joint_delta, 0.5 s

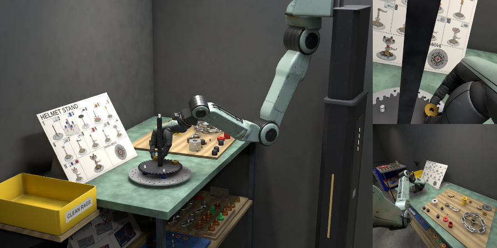R joints -59 20 102 -33 -91 73, 483 473 66, 14 32 -94, 96 -29 4, 10, tips 17 36 149, 21 77 150, 8 54 78, -13 51 70. Torso joints 627. Camera -607 2163 763, 48 -84 -27, -87 -49 0

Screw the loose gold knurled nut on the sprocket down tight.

R494506489485489520490t501505499i500495499m500500500r500501499
